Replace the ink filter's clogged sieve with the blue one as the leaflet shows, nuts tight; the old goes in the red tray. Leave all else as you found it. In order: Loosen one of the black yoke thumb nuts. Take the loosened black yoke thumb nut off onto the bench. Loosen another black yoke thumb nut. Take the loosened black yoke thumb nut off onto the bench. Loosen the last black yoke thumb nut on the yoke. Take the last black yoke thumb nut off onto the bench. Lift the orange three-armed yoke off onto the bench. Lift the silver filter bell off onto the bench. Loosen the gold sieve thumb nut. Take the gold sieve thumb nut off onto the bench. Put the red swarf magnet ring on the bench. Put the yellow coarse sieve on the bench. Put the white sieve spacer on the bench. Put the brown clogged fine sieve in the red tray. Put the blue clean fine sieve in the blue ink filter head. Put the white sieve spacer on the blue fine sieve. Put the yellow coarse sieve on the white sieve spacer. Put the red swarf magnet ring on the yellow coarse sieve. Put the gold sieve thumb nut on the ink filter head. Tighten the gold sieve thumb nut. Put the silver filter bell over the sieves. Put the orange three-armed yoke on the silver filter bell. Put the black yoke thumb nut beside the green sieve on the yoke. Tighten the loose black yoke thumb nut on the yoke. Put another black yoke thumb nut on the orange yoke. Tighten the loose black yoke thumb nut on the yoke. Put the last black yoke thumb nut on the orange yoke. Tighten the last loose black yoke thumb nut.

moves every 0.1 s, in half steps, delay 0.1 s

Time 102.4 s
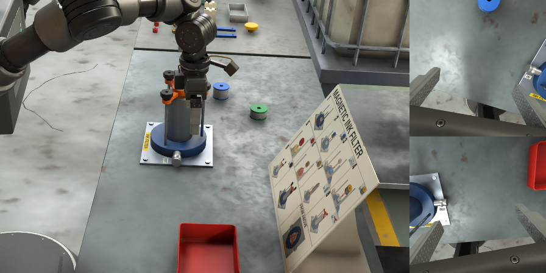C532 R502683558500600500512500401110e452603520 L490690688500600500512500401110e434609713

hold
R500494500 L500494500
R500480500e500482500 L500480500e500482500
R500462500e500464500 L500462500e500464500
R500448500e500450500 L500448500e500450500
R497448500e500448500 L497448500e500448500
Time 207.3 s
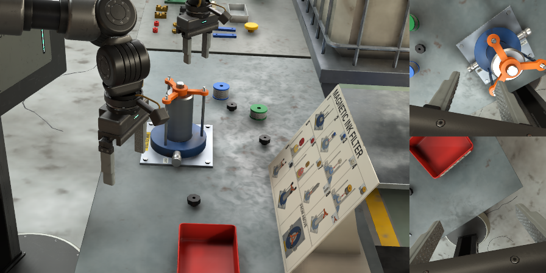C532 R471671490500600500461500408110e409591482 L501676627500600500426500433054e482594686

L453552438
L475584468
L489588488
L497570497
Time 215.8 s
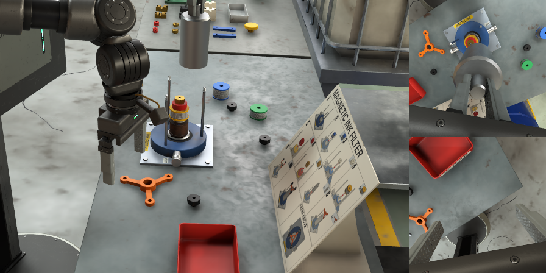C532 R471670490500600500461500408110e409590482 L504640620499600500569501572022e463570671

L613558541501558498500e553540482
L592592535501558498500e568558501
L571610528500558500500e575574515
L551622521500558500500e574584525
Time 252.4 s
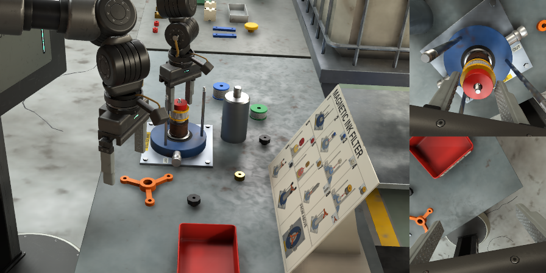C532 R471670490500600500461500408110e409591482 L493706616500600500426500433054e495611671

L500500500500500500460
L500500500500500500460
L500500500500500500460
L500500500500500500490
L500492500500500500490
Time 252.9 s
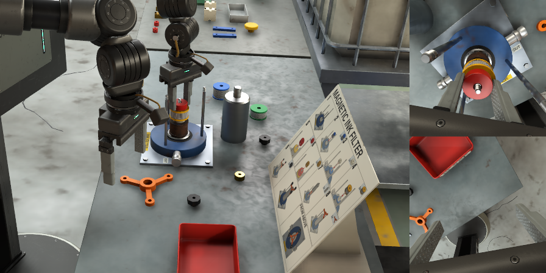C532 R471670490500600500461500408110e409591482 L493707616500600500426500433040e495611671

L500468500500500500490
L500436500
L500398500e464434516
L502376504e453422523
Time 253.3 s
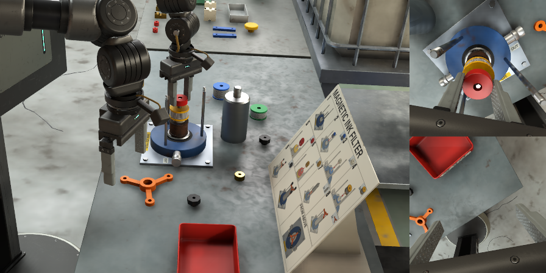C532 R471671490500600500461500408110e409591482 L493701616500600500426500433040e493607673

L504380520e451430534
L513406543e459454552
L528458580e472490577
L540504609e482522596
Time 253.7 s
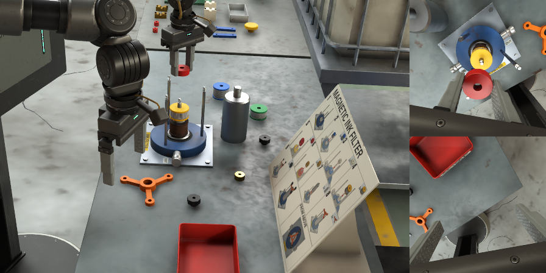C532 R471670489500600500461500408110e409591482 L494680619500600500426500433040e484595679

L543546623e491548601
L542570622e493560595
L537586612e496568584
L533598601e496574574
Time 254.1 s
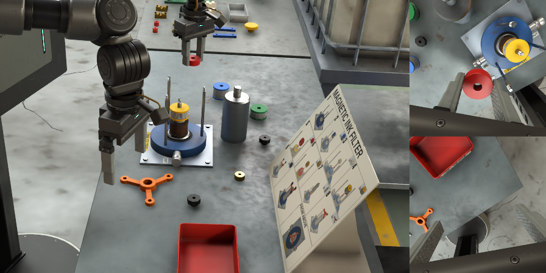C532 R471670490500600500461500408110e409590482 L502685641499600500426499433040e482602698

L531610591e500578561
L528620583e502578549
L525628572e505582539
L521630558e508590531
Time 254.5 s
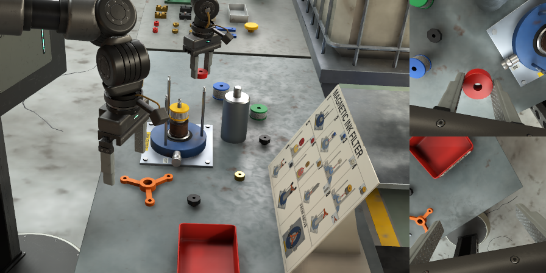C532 R471670490500600500461500408110e409591482 L508705659499600500426499433040e481616710

L514630539e511598521
L509618524e511596512
L504592511e509574505
L503560503
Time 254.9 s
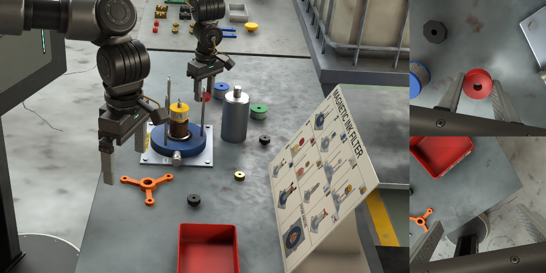C532 R471670490500600500461500408110e409591482 L511730668499600500426500433040e483634715

L500528497
hold
hold
hold
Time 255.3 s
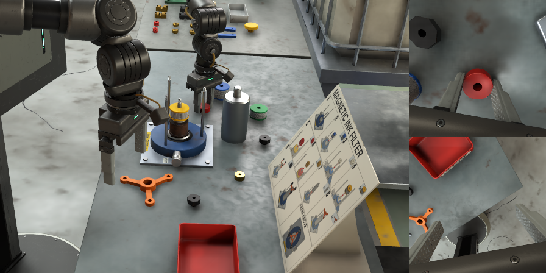C532 R471670490500600500461500408110e409591482 L511738669500600500426500433040e484640715

L500500500500500500514
hold
hold
hold
